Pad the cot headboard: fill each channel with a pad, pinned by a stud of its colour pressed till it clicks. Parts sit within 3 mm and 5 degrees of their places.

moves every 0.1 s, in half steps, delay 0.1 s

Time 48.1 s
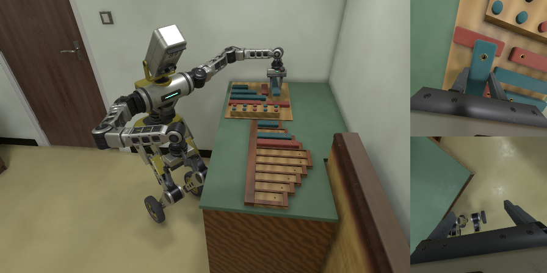C537 R462688442500600500423500436110e392643456 L593693621500599483400500504043e527647656

L494500388500462500500
L494500388499462502500
L495500387497464500500
L495500387498464499500
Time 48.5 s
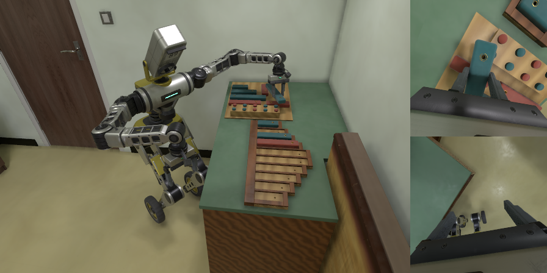C537 R462688442500600500423500436110e392643456 L591693597504599483403500477043e534651649

L494498388500462500500
L494498388500462500500
L494500388500462500500e543528426
L494500388500462500500e540520417
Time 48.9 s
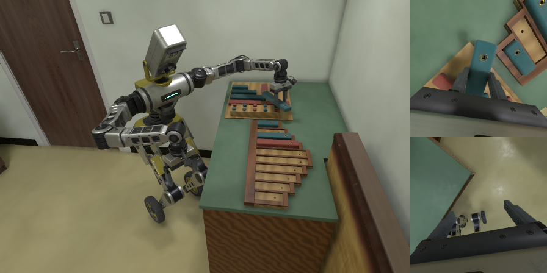C537 R462688442500600500423500436110e392643456 L590693573508598485412500452043e543657634

L495498390500462500500
L495500390500464500500
L495502390500464500500
L492500390498462499500
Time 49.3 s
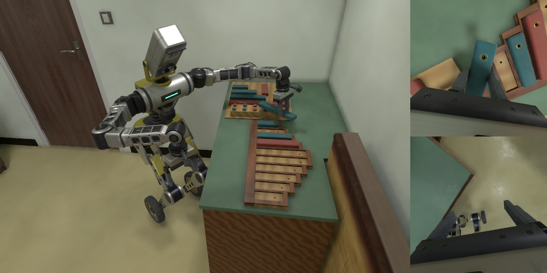C537 R462688442500600500423500436110e392643456 L589693550512599488429500430043e550661614

L492498390498462499500
L492500390501464498500
L494500388501464498500
R500500500 L494500388498462499500
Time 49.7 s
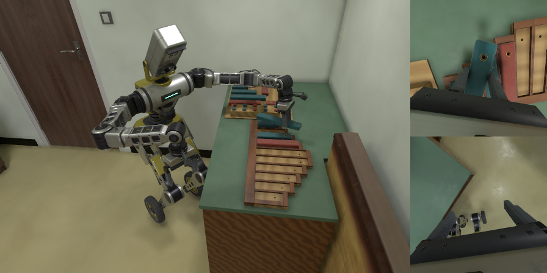C537 R462688442500600500423500436110e392643456 L587693526515599492451500413043e551660590

L494500391498464499500
L495508400500466500500
L494518410500470500500
L496530432498480499500
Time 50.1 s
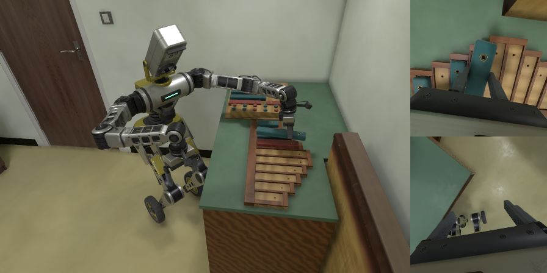C537 R462688442500600500423500436110e392643456 L586694504516599496475500403043e542656565

L499538455498490499500
L501538477
L500528490
L501516498500500500500
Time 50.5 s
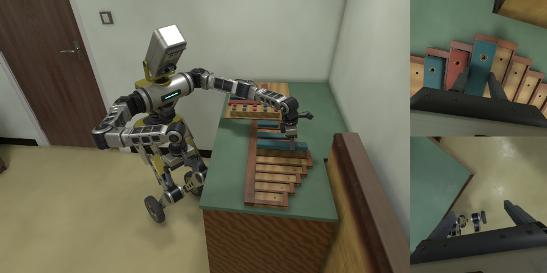C537 R462688442500600500423500436110e392643456 L586701495517598497482500402043e537657557

hold
L500502500
hold
hold
hold
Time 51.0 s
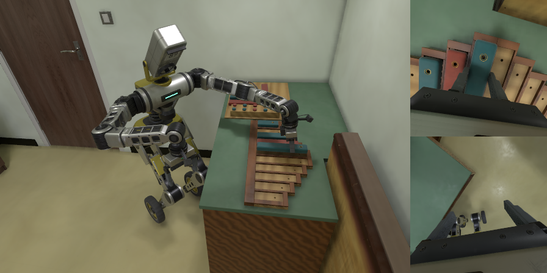C537 R462688442500600500423500436110e392643456 L586703495517598497482500402043e537657557

L500506500500498497500
L501514498499496494500
L500516500498496496500
L500514500
L497510500
